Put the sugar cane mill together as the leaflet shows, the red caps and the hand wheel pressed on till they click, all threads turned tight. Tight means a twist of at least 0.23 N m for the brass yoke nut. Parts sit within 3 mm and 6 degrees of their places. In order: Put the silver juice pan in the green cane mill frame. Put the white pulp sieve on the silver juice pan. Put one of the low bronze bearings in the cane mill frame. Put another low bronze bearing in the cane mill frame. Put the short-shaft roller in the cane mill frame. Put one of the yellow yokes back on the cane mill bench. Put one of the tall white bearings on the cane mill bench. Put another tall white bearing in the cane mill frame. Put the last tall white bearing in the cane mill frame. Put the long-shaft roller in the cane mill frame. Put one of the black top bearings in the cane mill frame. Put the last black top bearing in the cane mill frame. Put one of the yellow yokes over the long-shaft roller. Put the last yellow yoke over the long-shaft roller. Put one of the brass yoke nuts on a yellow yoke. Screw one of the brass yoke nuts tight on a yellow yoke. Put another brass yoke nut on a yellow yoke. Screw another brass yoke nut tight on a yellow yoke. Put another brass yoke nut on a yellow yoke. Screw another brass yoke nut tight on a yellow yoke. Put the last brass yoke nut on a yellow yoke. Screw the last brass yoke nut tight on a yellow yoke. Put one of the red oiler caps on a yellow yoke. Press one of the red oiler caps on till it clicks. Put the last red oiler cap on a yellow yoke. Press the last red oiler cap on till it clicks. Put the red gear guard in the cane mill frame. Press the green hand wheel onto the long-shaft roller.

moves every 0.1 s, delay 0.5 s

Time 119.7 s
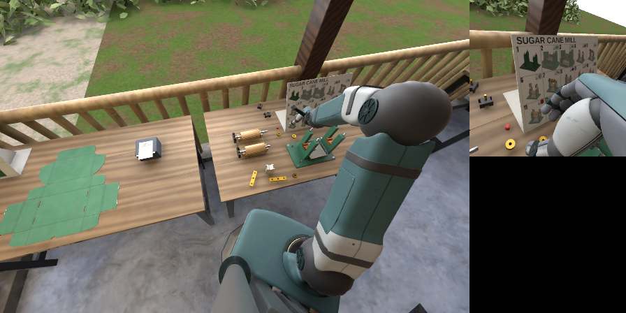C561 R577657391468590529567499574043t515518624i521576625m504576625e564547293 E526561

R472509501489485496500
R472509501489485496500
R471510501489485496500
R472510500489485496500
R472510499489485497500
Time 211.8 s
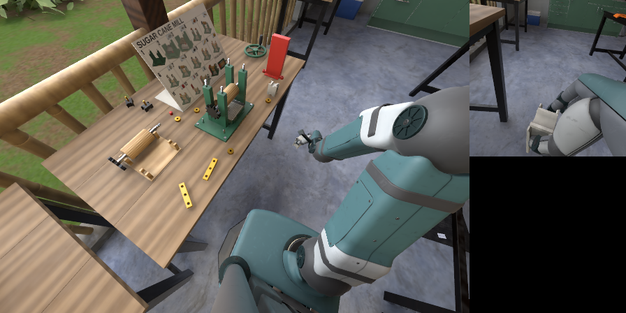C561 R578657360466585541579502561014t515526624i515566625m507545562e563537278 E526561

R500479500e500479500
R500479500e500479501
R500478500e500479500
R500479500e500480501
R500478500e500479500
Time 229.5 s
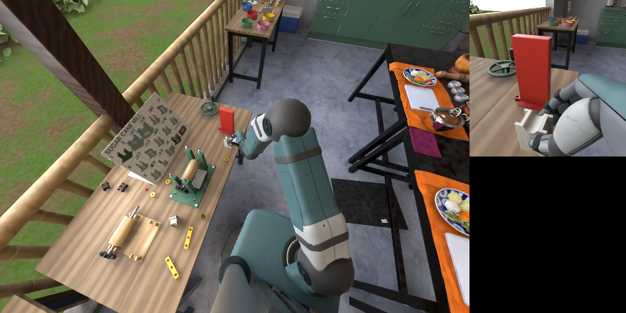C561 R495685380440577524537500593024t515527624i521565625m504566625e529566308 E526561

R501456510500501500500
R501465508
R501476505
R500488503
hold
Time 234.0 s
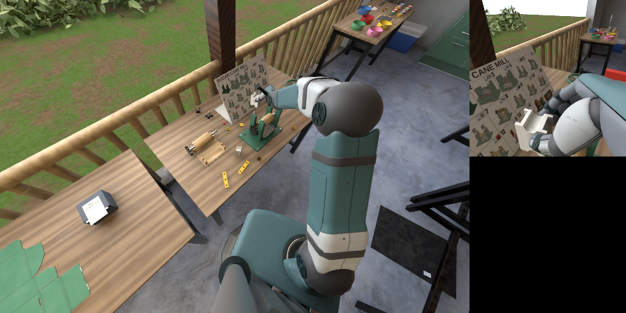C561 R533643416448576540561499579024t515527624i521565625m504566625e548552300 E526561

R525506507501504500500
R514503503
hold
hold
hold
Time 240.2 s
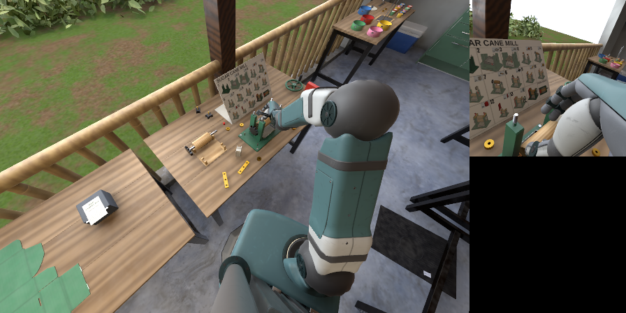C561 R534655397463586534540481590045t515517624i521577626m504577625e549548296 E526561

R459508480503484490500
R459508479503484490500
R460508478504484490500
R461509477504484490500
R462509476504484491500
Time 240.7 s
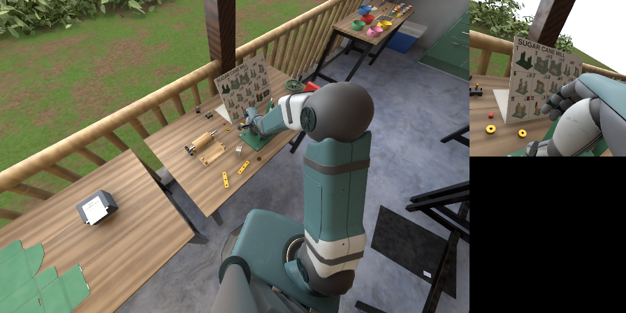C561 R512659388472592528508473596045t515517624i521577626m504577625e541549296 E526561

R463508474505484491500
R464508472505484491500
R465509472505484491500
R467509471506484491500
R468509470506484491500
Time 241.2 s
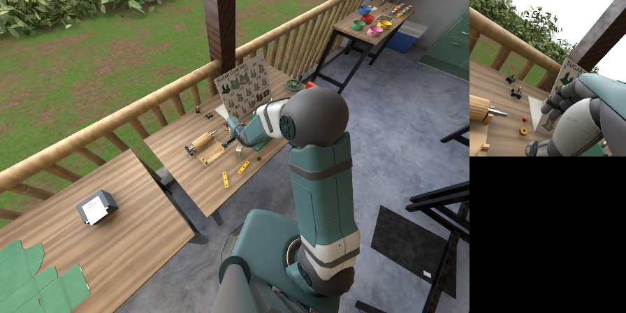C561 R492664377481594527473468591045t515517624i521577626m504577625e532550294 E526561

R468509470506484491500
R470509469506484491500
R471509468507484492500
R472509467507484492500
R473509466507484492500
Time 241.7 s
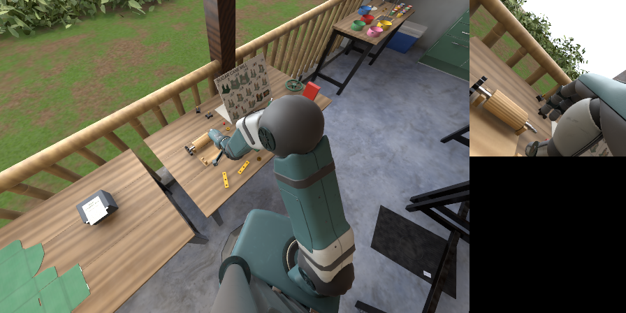C561 R474669363489594533442467575045t515517624i521577626m504577625e522551291 E526561

R475510465508484493500
R477509465508484493500
R478509465508484493500
R479510464508484493500
R480510463509484494500
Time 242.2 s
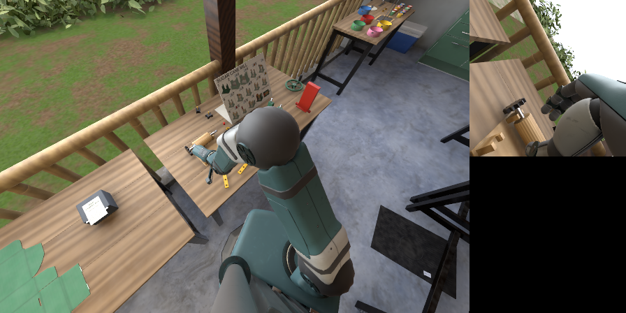C561 R459674347493590542418471549045t515517624i521577626m504577625e513553287 E526561

R481509463509484494500
R483509462509484494500
R484510462509484494500
R485510462509484495500
R487510462510484495500
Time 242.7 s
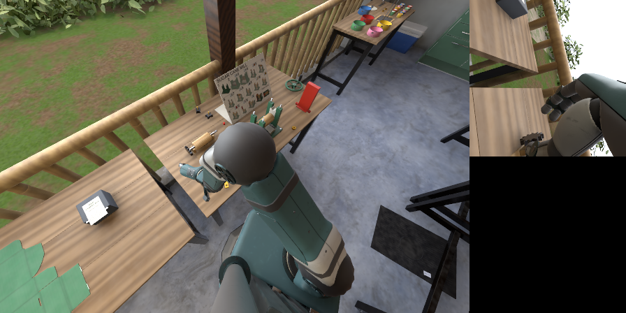C561 R448679329491584554404477518045t515517624i521577626m504577625e504555281 E526561

R489509462510484495500
R490509463510485496500
R492509465509486496500
R494507473507489497500
R496505481505492498500
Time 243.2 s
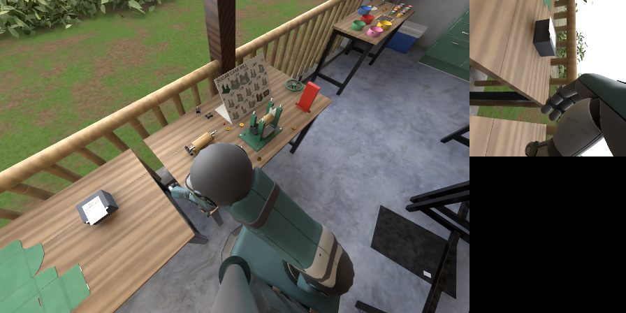C561 R439684310481575564402488486045t515517624i521577626m504577625e495559274 E526561

R498503489
hold
R500500499500500500500
hold
B500500498
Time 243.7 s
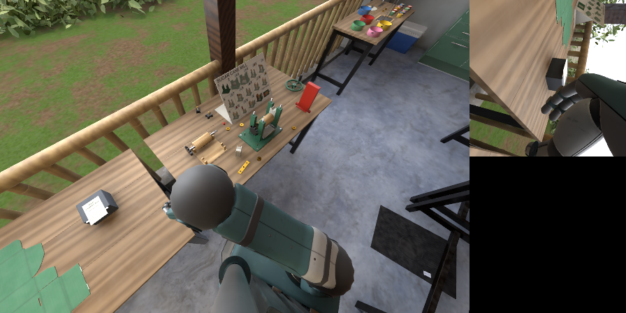C561 R434688293470565569408499461045t515517624i521577626m504577625e488563267 E526561

B500500489
R500499500 B500500472
R500499501 B500500454
B500500444
R501500501 B500500445
B499500454
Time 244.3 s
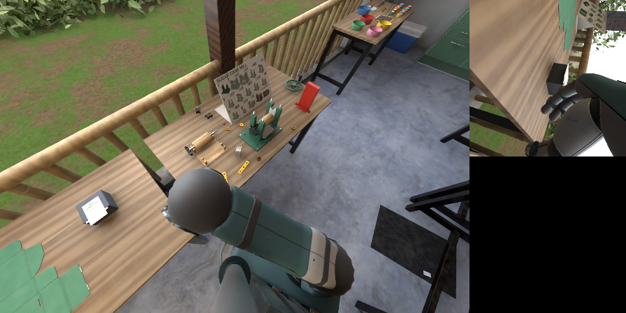C561 R434688292469565569409500459045t515517624i521577626m504577625e487564265 E526561

R500500499 B499500471
B502500487
R499500499 B511500489
B525500480
R502500502 B539499470
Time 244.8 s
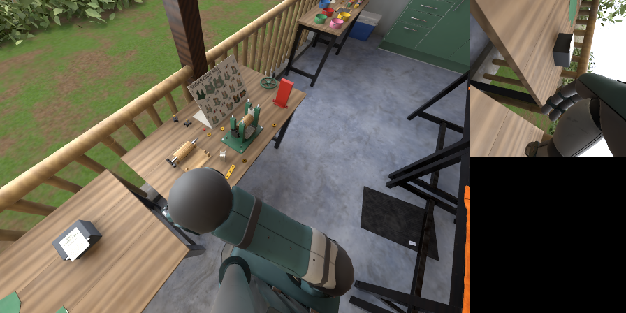C561 R434688292469565569409500459045t515517624i521577626m504577625e486563264 E526561

B550499462
R501499501 B556498455
B558498451
B556498453
B549499459
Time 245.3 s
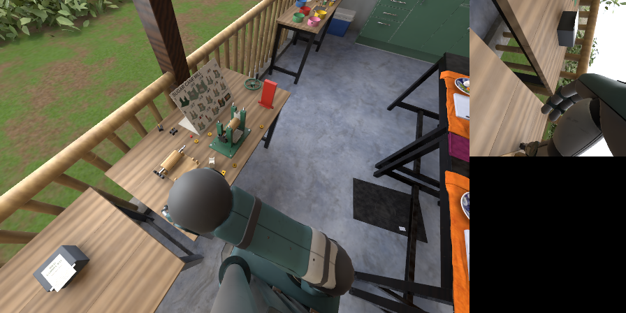C561 R434688292469565570409500459045t515517624i521577626m504577625e488564266 E526561

R500500499 B538500467
B525500478
hold
R499500498
hold
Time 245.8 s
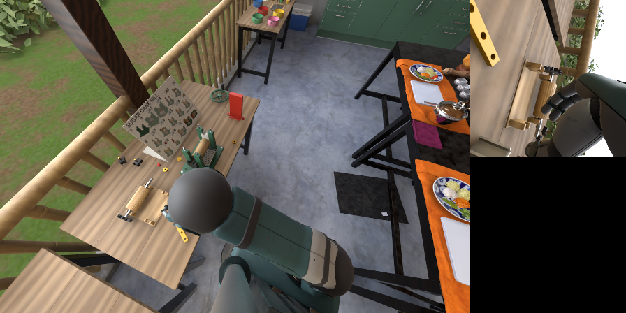C561 R434688291469565569409500459045t515517624i521577626m504577625e485563261 E526561

hold
hold
hold
hold
hold
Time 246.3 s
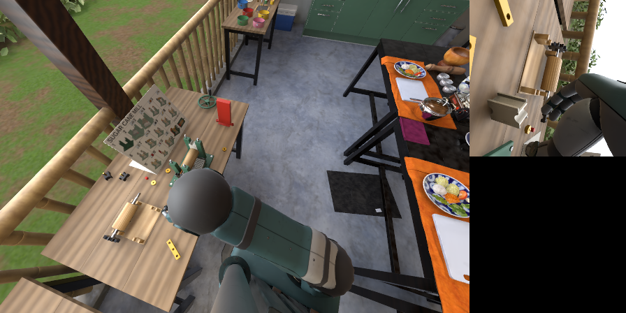C561 R434688292469565569409500459045t515517624i521577626m504577625e487564266 E526561

hold
E508499
E532497
E565495
E597492
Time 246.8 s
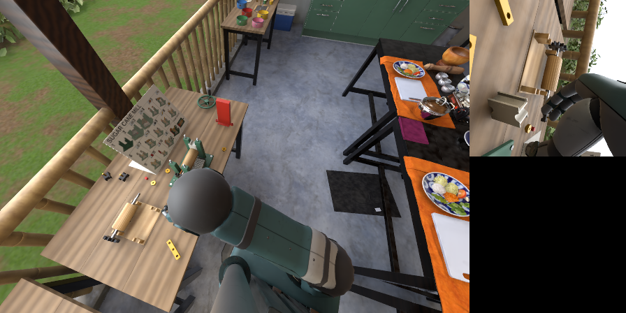C561 R434688292469565569409500459045t515517624i521577626m504577625e487564265 E526561

E617491
E620491
E605492
E573494
hold
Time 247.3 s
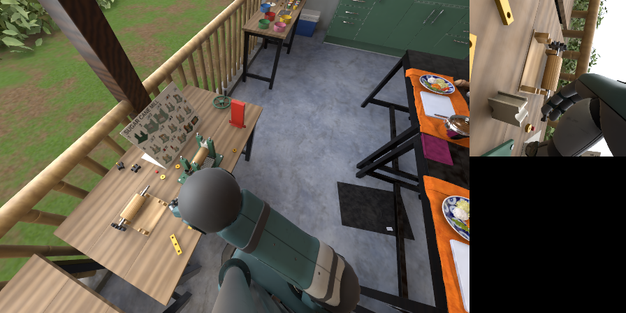C560 R444688301480565573404500474045t515517624i521577626m504577625e492564267 E535560

hold
hold
hold
hold
hold
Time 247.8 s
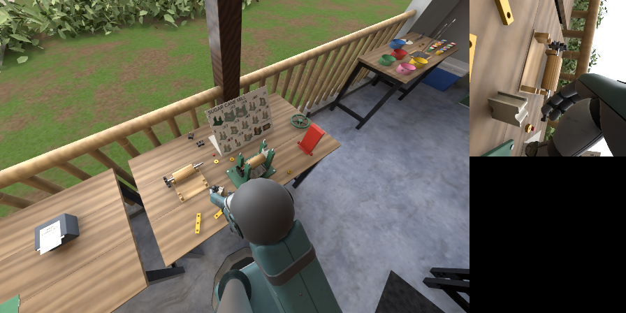C558 R488689319521565573404500528045t515517624i521577626m504577625e511565265 E566557

R499501501
R497505506
R494511511
R491517515499500500500
R490519516
R492520512
R495519506
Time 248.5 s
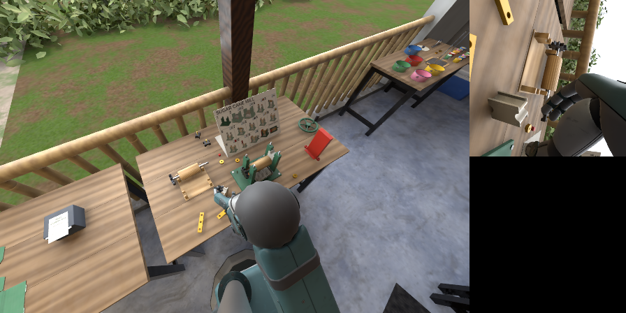C557 R491689320523565572405500531045t515517624i521577626m504577625e512565265 E568557

R498517502
R499514500
R500508500
hold
R500500499
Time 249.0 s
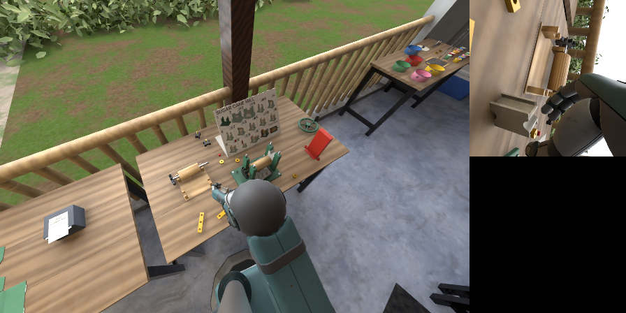C557 R487698327523565572405500531045t515517624i521577626m504577625e510574269 E568557

hold
hold
hold
Rt500506500i500494500m500495500
hold
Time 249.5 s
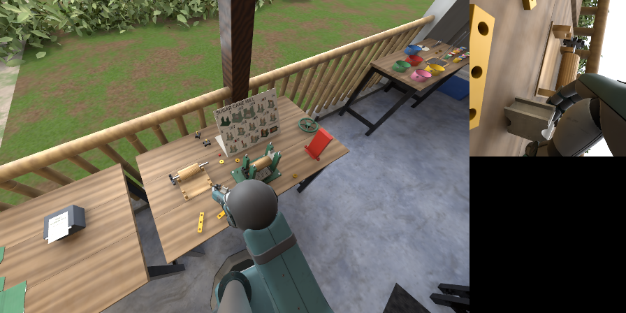C557 R486704328523565572405500531045t515517624i521577626m504577625e509579272 E568557

Rt500506500i500494500m500495500
Rt500504500i500494500m500495500
Rt500504500i500494500m500495500
Rt500504500i500494500m500495500
Rt500504500i500499500m500495500
Rt500499500m500495500
Rm500495500
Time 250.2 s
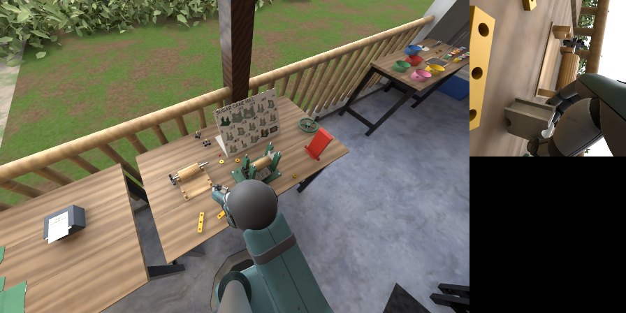C557 R486704328523565572405500531035t515522624i521572626m504573625e508579272 E568557

Rt500504499i500495499m500499499
Rt501508499i500494499
Ri500495499
R500499500496502502500
R500499501491506504500t500506499
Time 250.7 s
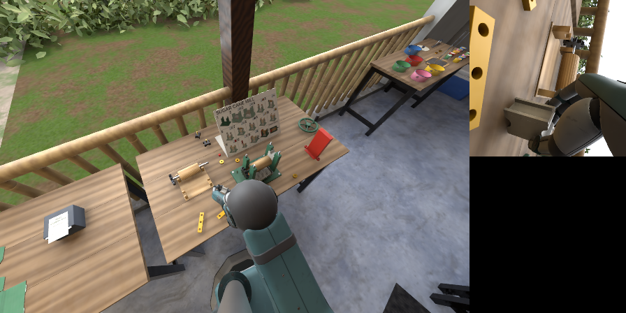C557 R486704328523565572405500531027t515525625i521567626m504566626e508579272 E568557

R501499502487508505500
R501498502486509505500
R500498502486510506500
R500499502487511507500
R501498502488512507500
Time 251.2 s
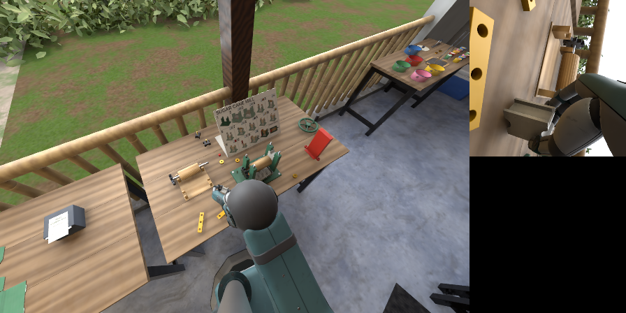C557 R486704328524567570405500532025t515525625i521565626m504565625e509579271 E568557

R501499502488512507500
R501499502489513507500t502506499
R501499502490514508500
R502499501491514508500
R502499501491514508500
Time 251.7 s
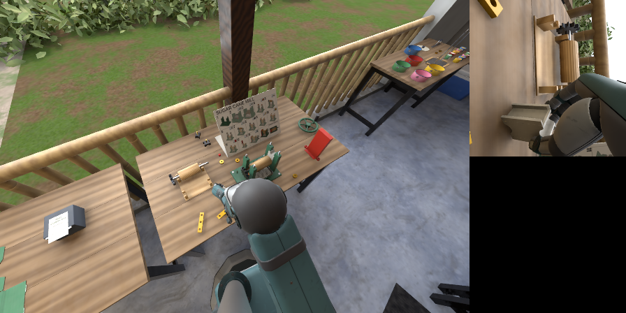C557 R487704328526584547412500548025t514525625i521565626m504566625e511573270 E568557

R502500501492514508500
R502500501493514508500
R502500501493515509500
R502500500494515509500
R502500500495515509500
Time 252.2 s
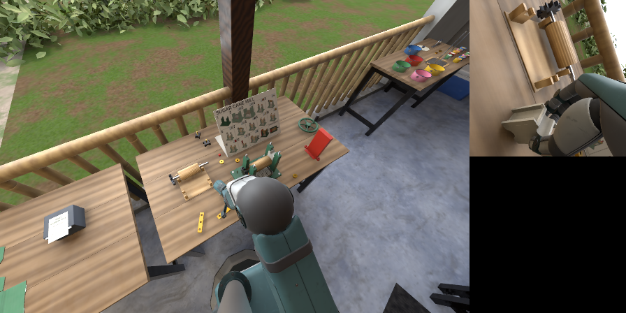C557 R487704328521595523427500568025t514525625i521565626m504566625e513571269 E568557

R502500500495515509500
R502500500496515510500
R503500499496515510500
R503501499497515510500
R503501499497515510500
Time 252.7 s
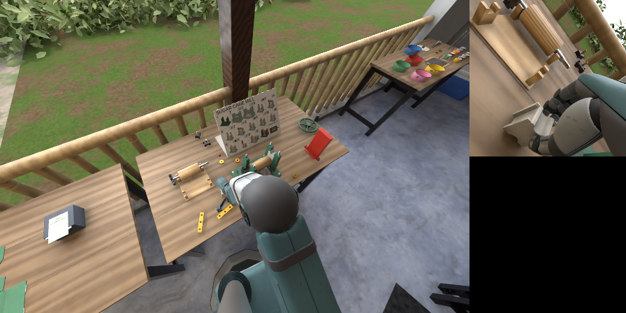C557 R488704328510599506448500585025t515525625i521565626m504566625e515570270 E568557

R503501498498515511500
R502501498499514511500
R502501498499514511500
R502501498499514511500
R502501498500514512500
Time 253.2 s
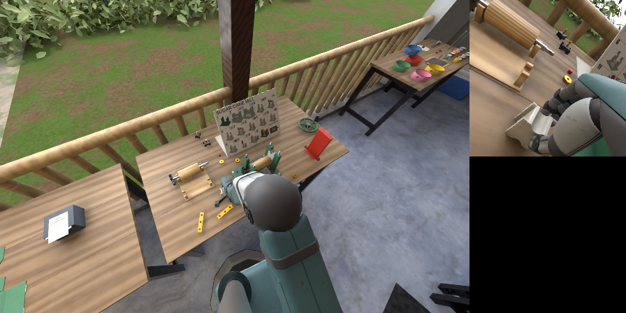C557 R488704327494600498471500596025t515525625i521565626m504566625e516570270 E568557

R502501498501513512500
R503501497502512512500
R502501497502512513500
R502502497503512513500
R502502498503511513500
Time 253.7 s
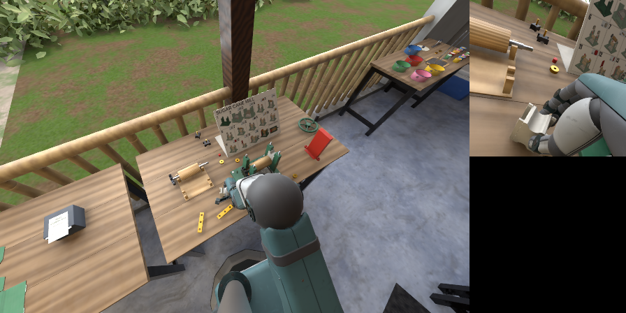C557 R489704326471596500500500600025t515525625i521565626m504566625e517571271 E568557

R502502498504510514500
R502502497505510514500
R501502498504507511500
hold
hold
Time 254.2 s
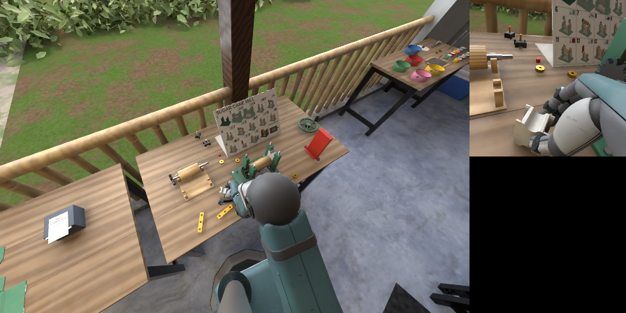C557 R489704326451586512524500597025t515525625i521565626m504566625e518575273 E568557

hold
Rt501504499i499497499
Rt500501500i500499500m500499500
Rt500499500i500501500m500501500
Rt500497500i500503500m500504500
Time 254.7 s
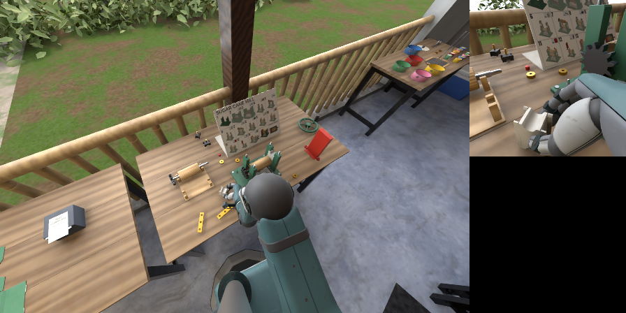C557 R489705325437574525537500593025t515525625i521565626m504566625e517580276 E568557

Rt500495500i500505500m500506500
Rt500493500i500509500m500508500
Rt500496500i500507500
hold
hold
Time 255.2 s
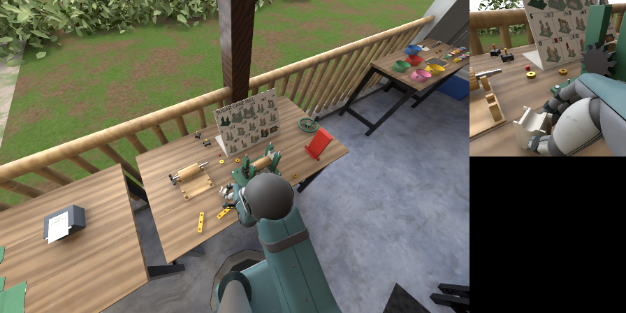C557 R489705325437574525537500593027t516524625i521566626m504566625e517580276 E568557

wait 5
Rt500507499i500494499m501495500
hold
Rt500507500i500494500
Ri500496500m500495500
Rt500503500i500496500m500495500
Rt499504500i500495500
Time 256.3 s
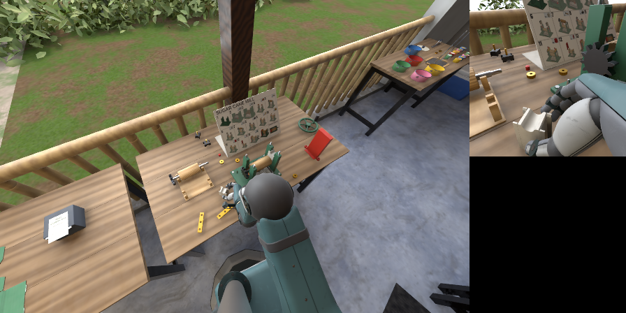C557 R489705325437574525537500593042t515518625i521575626m504575625e517580276 E568557

Rt499500500i500501500m499500500
Rt500507498i500497499m500499499
Rt501514496i500493497m500496498
Rt502519495i499489497m500494498
R501494500t502517495i499489497m500494498
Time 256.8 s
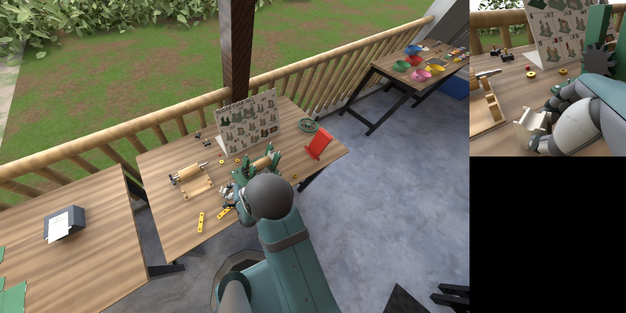C557 R489705325437574525537500593027t516525625i521568625m504568625e517580276 E568557

R501484500500501501500m500494498
R502474501
R505467503500501500500
R510462506500502500500
R515457510500504500500
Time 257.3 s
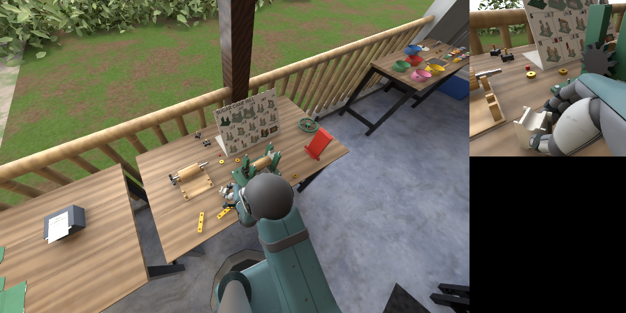C557 R489705325437574525537500593024t515528624i521567625m504567625e517580276 E568557

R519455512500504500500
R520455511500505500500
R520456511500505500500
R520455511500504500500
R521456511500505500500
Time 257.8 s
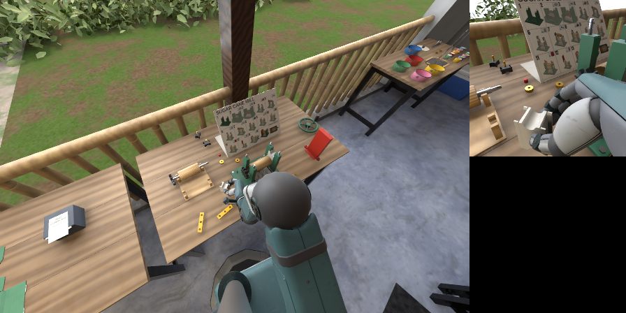C557 R492691327438574526539500592024t516528624i521567625m504567625e521568270 E568557

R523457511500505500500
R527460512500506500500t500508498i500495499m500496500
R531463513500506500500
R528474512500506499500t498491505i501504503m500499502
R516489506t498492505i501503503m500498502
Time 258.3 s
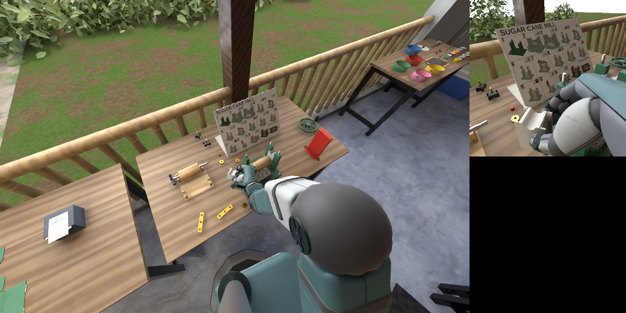C557 R502667333440574532547500588024t516528624i521567625m504567625e531549256 E568557

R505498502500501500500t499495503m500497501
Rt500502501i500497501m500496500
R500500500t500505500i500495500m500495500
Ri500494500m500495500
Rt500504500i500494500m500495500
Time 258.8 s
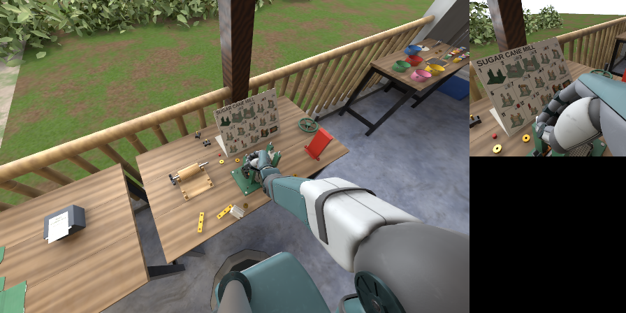C557 R516647340444574538556500583001t516543621i521557623m504560624e538539243 E568557

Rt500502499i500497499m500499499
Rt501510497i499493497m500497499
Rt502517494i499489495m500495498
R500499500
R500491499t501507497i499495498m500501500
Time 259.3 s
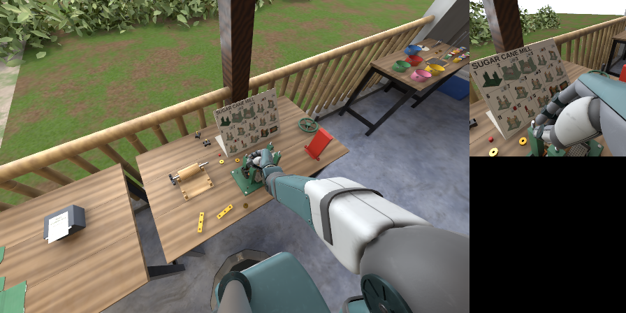C557 R517646340444574538557500582001t515540624i521556626m504556625e539539243 E568557

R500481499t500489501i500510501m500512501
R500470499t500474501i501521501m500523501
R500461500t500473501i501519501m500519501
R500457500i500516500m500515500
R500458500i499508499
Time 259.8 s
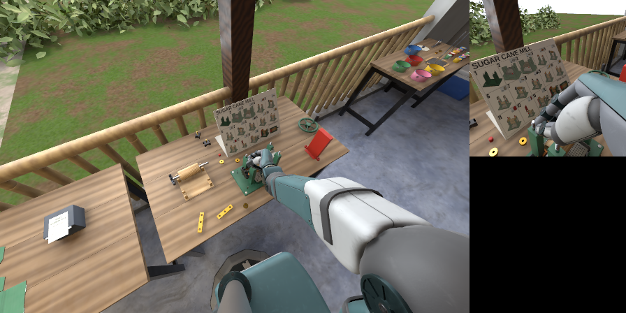C557 R517646340444574538557500582000t515545623i521552625m504551624e539539243 E568557

R500466500i499504499
R500477500
R500488500
hold
hold
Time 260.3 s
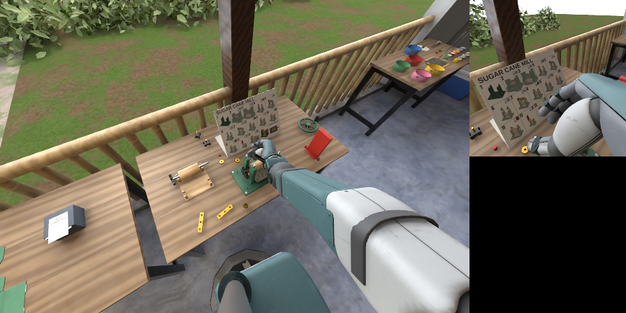C557 R517630340444574538557500582037t515520625i522573626m504572626e540533230 E568557

hold
B500500498
B500500492
B500500481
B500500468
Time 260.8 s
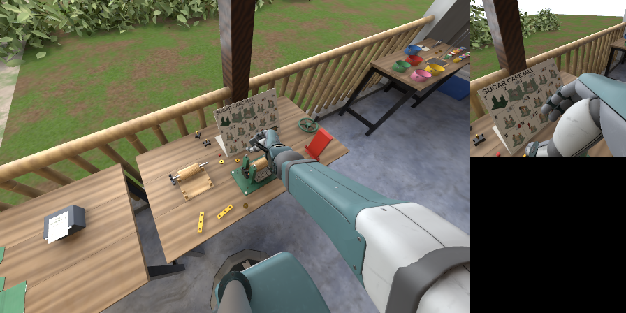C557 R517619340444574538557500582044t514517624i521576625m504576625e541531223 E568557

R501499500 B500500457
B500500448
R501500500 B500500441
B500500433
B501500428
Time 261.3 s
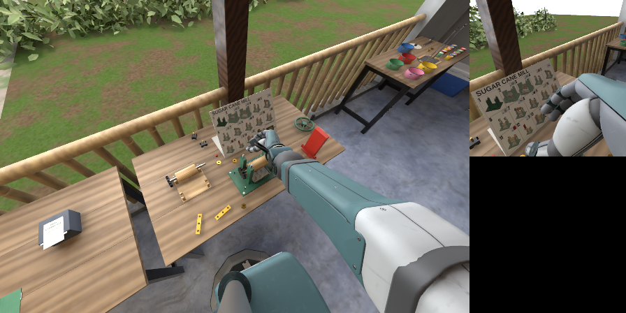C557 R517619340445574538557500582044t514517624i521576625m504576625e541531224 E568557

B501500424
B501500421
R501499499 B501500420
B501500422
R501500500 B501500425
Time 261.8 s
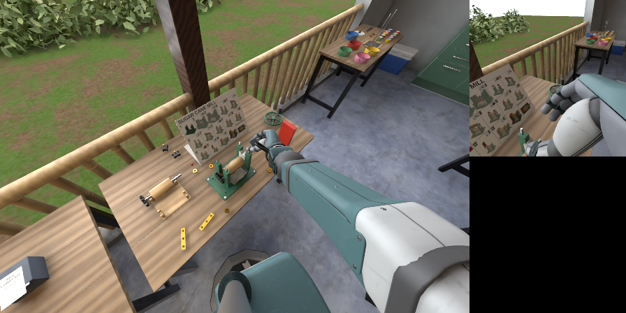C557 R518619340445574538557500582044t514517624i521576625m504576625e541531223 E568557

B501500430
B501500436
B500500443
B500500452
R499500499 B501500463
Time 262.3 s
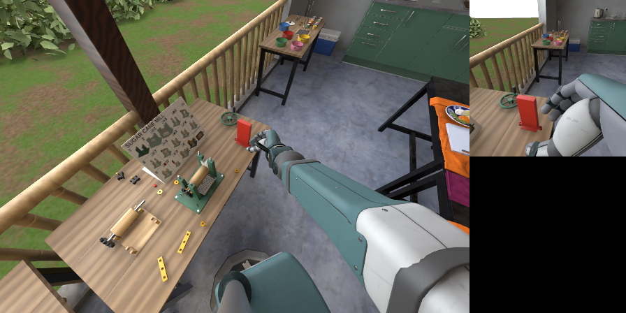C557 R518619340445574538557500582044t514517624i521576625m504576625e541531223 E568557

R499500500 B501500474
B501500484
R499500500
hold
hold
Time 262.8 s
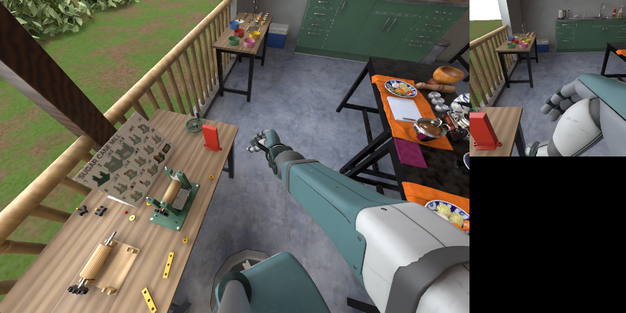C557 R518619340445574538557500582044t514517624i521576625m504576625e541531223 E568557

hold
hold
Rt501498501i500503501m501498499
Rt500491502i498512502m501484490
Rt500480501i496522501m501474475
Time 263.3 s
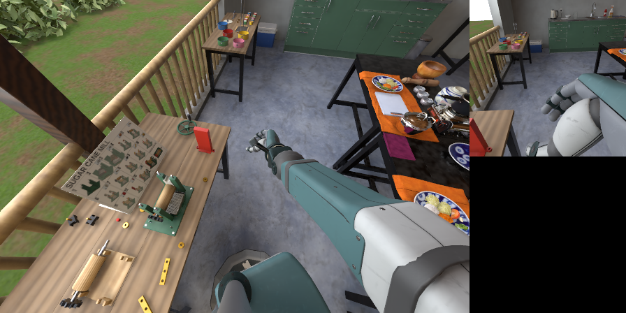C557 R517619340444574538557500582044t514517624i521576625m504576625e541531223 E568557

Rt501476498i495524497m502472458
Rt501480497i496517497m502483464
Rm501494475
Rm500499490
Rm500500495
hold
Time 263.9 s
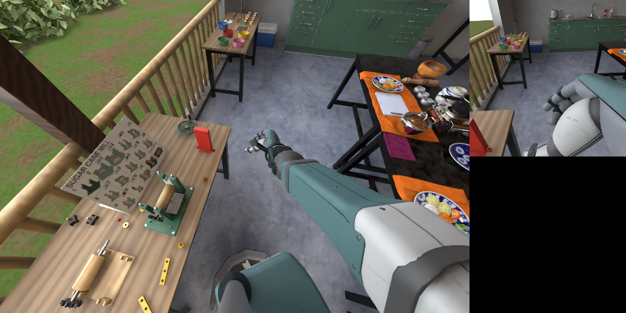C557 R517619340444574538557500582052t515507626i519589627m504560615e541531223 E568557

hold
hold
R500501500
R500504500e500505500
R500509500e500510500
